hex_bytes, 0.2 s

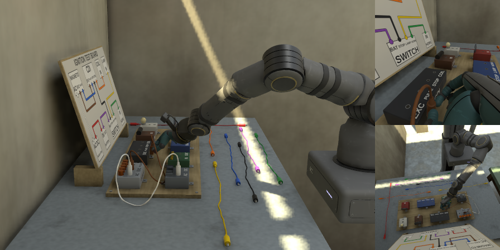R -104 417 1258, -72 70 2, 2 -1 100, 2, tips 15 28 90, 16 48 92, 6 38 53. Base. Camera 470, 0 26 97, 100 -1 0

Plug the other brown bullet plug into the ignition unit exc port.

7BE7F985F800800800FFF800800800800800800800800800800800800
